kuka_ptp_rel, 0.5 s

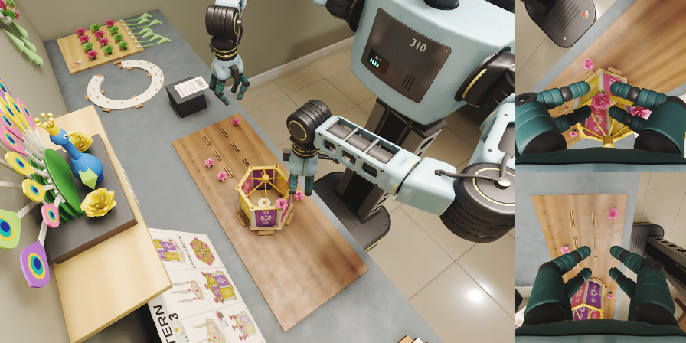R joints 106 70 -106 117 -86 86 46, 423 -287 210, 0 0 -100, -100 1 0, 25, tips 19 -20 131, 19 21 131, -19 21 131, -19 -21 131. L joints 90 27 -97 106 -90 85 128, 406 49 161, -4 2 -100, 65 76 -1, 23, tips 19 19 109, 19 -20 109, -19 -19 109, -19 19 109. Torso joints 734. Base. Camera 709 322 789, -30 -47 -83, -85 53 0

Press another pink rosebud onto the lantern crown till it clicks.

R: GRIP(25.5)
L: PTP_REL {A1 -0.37, A2 0.89, A3 -0.26, A4 1.29, A5 -1.62, A6 -1.48, A7 0.59}
L: GRIP(5.0)
L: SET_thumb({thumb_x 0.0, thumb_y -7.7, thumb_z 0.1})
L: SET_index({index_x 0.0, index_y 6.9, index_z 0.0})
L: SET_middle({middle_x 0.0, middle_y 7.1, middle_z 0.0})
L: SET_ring({ring_x 0.0, ring_y -7.0, ring_z 0.0})
